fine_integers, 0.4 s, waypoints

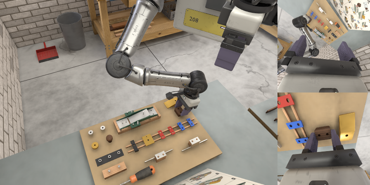R 237 12 51, 19 -14 -97, -57 -82 0, 41. L 390 110 533, 0 0 -100, 100 -2 0, 94. Base. Camera 807 115 808, -56 -33 -76, -52 86 0
23708,1228,5053,29108,-9038,3459,4140,39011,11021,53303,22373,21987,33,9400,0,0,0

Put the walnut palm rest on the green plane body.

27247,-3783,8775,29615,-9295,3853,3678,39021,11013,53308,22372,21986,34,9400,-4,13,0
